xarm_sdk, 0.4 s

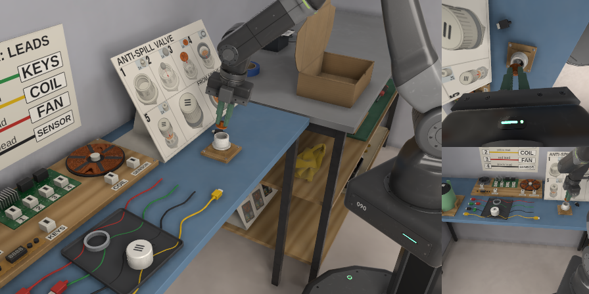R 312 -443 103, 11 -14 -98, -60 78 -18, 11. Camera 894 355 644, -49 -68 -54, -82 58 1
arm.set_servo_cartesian([312.4, -443.1, 102.9, -169.7, 0.1, -142.4])
arm.set_gripper_position(82)

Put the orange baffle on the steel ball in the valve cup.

arm.set_servo_cartesian([312.4, -442.9, 95.5, -169.7, 0.1, -142.4])
arm.set_gripper_position(0)
